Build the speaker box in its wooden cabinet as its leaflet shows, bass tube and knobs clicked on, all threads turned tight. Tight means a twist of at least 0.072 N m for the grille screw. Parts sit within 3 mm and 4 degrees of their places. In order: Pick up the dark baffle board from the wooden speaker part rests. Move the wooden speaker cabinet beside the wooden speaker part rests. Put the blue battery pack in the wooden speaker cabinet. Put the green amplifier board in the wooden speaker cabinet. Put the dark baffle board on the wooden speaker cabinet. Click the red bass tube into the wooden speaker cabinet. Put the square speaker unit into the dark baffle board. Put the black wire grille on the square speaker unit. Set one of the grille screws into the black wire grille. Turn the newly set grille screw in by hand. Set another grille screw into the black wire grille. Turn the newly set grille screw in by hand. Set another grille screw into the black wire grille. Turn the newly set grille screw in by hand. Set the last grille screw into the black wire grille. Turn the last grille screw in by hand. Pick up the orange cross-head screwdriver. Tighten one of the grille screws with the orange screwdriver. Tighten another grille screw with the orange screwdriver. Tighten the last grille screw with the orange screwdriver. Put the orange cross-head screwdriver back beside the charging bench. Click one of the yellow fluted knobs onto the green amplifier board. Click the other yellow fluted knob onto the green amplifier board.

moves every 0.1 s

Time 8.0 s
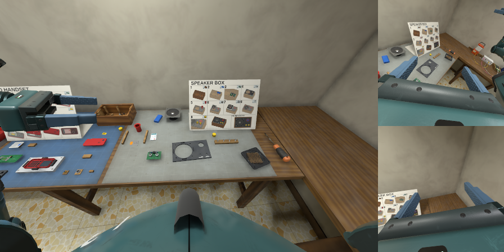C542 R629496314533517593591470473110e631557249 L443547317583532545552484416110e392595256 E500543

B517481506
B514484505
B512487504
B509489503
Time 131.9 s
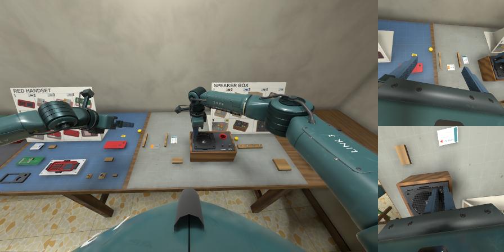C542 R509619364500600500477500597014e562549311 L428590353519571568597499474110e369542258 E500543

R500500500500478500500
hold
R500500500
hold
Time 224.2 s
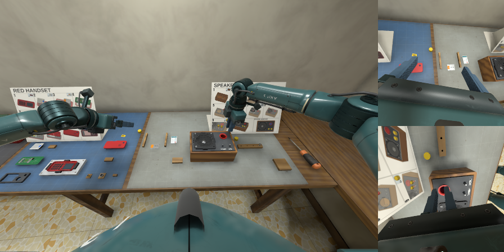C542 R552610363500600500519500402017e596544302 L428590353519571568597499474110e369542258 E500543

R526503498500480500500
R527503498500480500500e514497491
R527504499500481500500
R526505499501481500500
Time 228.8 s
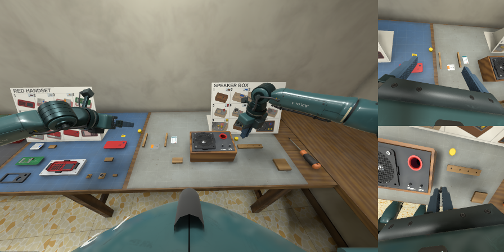C542 R562607349501600500590499544008e611542291 L428590353519571568597499474110e369542258 E500543

R450481485500485501500
R449486485500484501500
R449495485500483500500e477496518
R452506486500482500500e474501518
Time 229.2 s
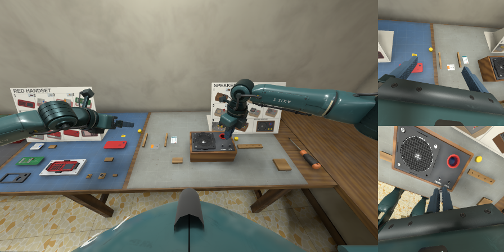C542 R541603343500600500576499565008e603540297 L428590353519571568597499474110e369542258 E500543

R467519490500486500500e480507513
R483526494499490501500
R494519498
hold
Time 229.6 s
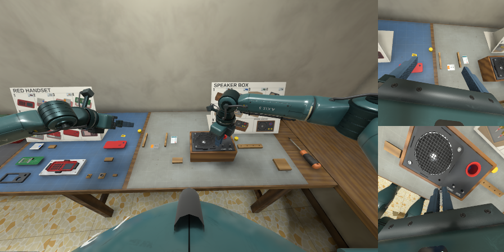C542 R533611340500600499568501574008e597543301 L428590353519571568597499474110e369542258 E500543

hold
hold
hold
R495500505
R490501509501500499500
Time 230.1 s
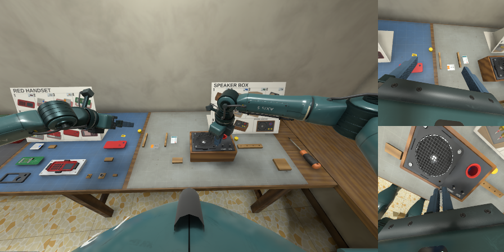C542 R532611342500600500568500573008e597543302 L428590353519571568597499474110e369542258 E500543

R492502507
R497504503
R500506500
R500508500
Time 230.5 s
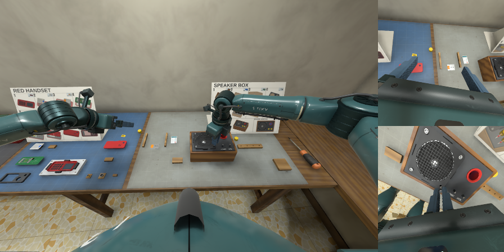C542 R531613343500600500568499573008e594544303 L428590353519571568597499474110e369542258 E500543

R500509500
R500509500
hold
hold
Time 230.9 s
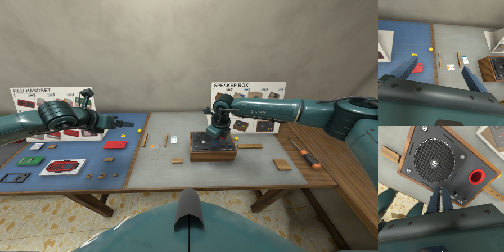C542 R531616343501600501568499573008e594546303 L428590353519571568597499474110e369542258 E500543

R500500500
hold
R500501500
R501506500
R501512500
R501510500
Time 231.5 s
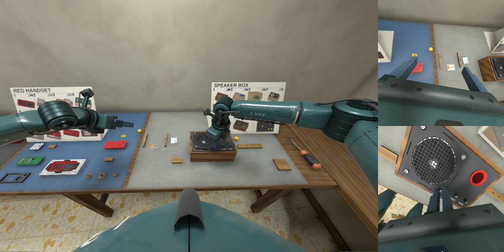C542 R531618343500600501568499573008e594547303 L428590353519571568597499474110e369542258 E500543

hold
hold
hold
R501504500499521500500
R501504500499542500500
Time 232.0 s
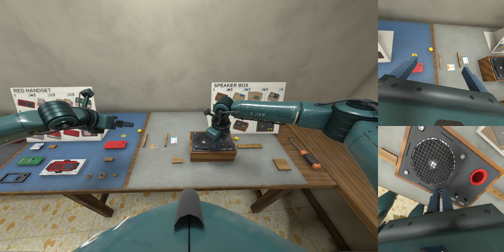C542 R531618343500600501576500566008e594547303 L428590353519571568597499474110e369542258 E500543

R501504500499551499500
R502501501499552499500
R502501501499552499500
R502501501499552498500
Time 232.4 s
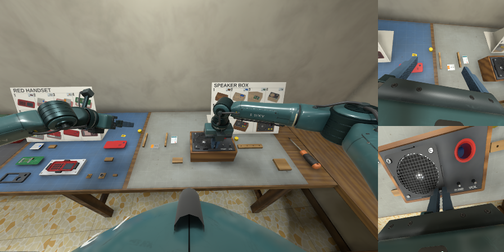C542 R530619343499600500600501497008e594549303 L428590353519571568597499474110e369542258 E500543

R503501501499553498500e500498500
R503501501500553498500
R503501501500552498500
R504501501499552498500
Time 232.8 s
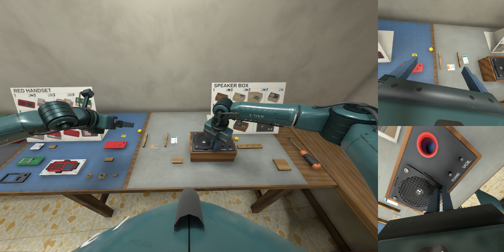C542 R530619343500600500570500429008e594549303 L428590353519571568597499474110e370542258 E500543

R504500500499552499500
R504500500499553499500
R504500500499553498500
R503500500499549498500
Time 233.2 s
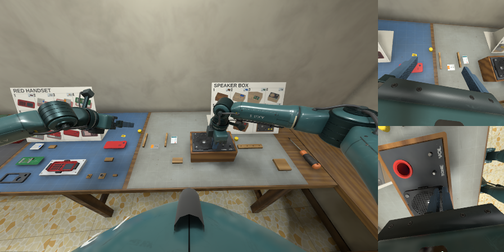C542 R530619343499600500501500400008e594551302 L428590353519571568597499474110e369542258 E500543

R503500500499531499500
R503500499499512499500
hold
hold
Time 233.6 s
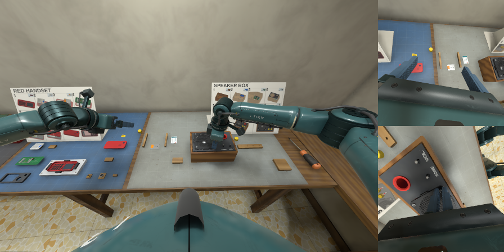C542 R530619343499600500474500404008e594552302 L428590353519571568597499474110e369542258 E500543

R503500499500500499510
R503500499500500499507
R501500500
hold
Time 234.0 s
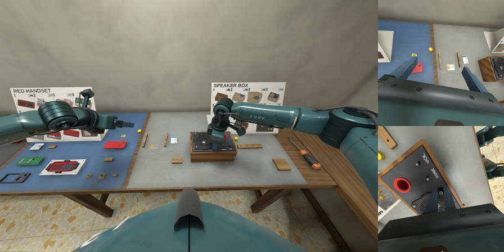C542 R531620343500600500474500404015e594552302 L428590353519571568597499474110e369542258 E500543

hold
R500501500
R500502500
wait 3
R500500500
R500498500499496500500
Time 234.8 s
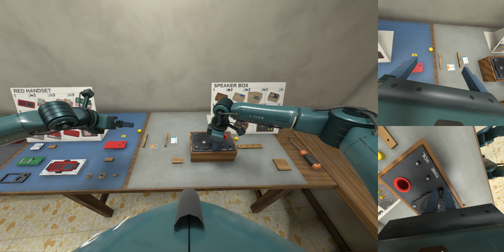C542 R531620343500600500474500404015e594552302 L428590353519571568597499474110e369542258 E500543

R500498500500477501500
R500498500500456501500
R500499499501446501500e500494501
R500500500501444501500
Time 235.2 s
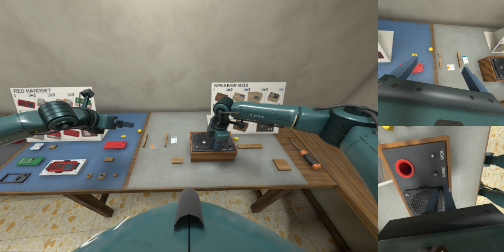C542 R531619343500600500526500404015e594550302 L428590353519571568597499474110e369542258 E500543

R500501500501444500500
R500500500501444500500
R500500500500443501500
R500500500500444501500
